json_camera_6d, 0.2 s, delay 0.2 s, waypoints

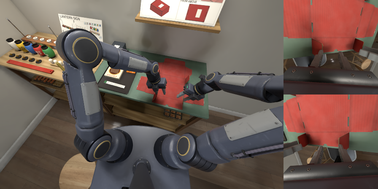R 260 21 653, -37 36 86, 88 42 20, 44. L 125 -14 673, 38 55 74, 88 3 -47, 44. Base. Head 5 60. Camera 672, 0 -50 -87
{"right": {"position": [0.260, 0.021, 0.653], "rotation": [0.287, -0.830, 0.477, 0.884, 0.421, 0.201], "gripper": 0.044}, "left": {"position": [0.125, -0.014, 0.673], "rotation": [0.282, -0.833, 0.476, 0.882, 0.030, -0.470], "gripper": 0.044}, "base": [0.000, 0.000, 0.000], "head": [0.086, 1.046]}

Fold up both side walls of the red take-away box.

{"right": {"position": [0.301, 0.001, 0.653], "rotation": [0.288, -0.829, 0.480, 0.893, 0.414, 0.179], "gripper": 0.044}, "left": {"position": [0.098, -0.051, 0.682], "rotation": [0.282, -0.832, 0.478, 0.891, 0.043, -0.452], "gripper": 0.044}, "base": [0.000, 0.000, 0.000], "head": [0.070, 1.032]}
